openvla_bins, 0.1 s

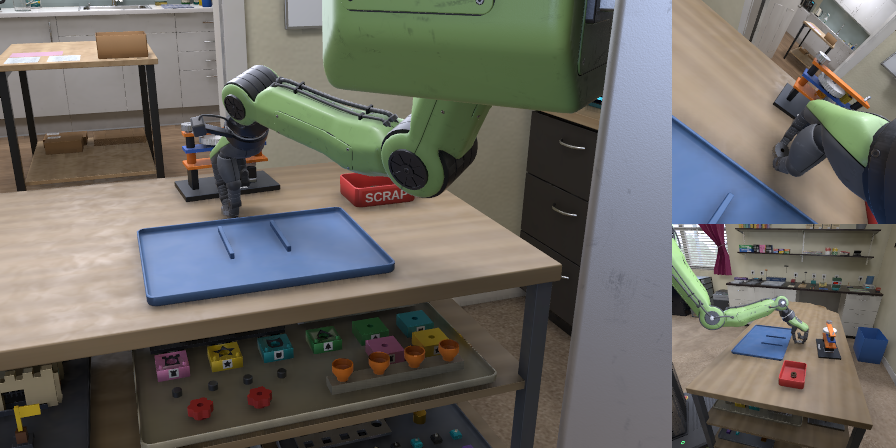R -171 -28 1118, 1 94 35, -42 -32 85, 10, tips 15 30 124, 15 65 125, 6 43 71, -10 40 63. Base. Camera 1245, -1 -93 -36

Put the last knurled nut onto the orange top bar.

128 121 125 128 129 128 0 128 128 128 128 128 128 128 128 127 128 128 127 128 128 128
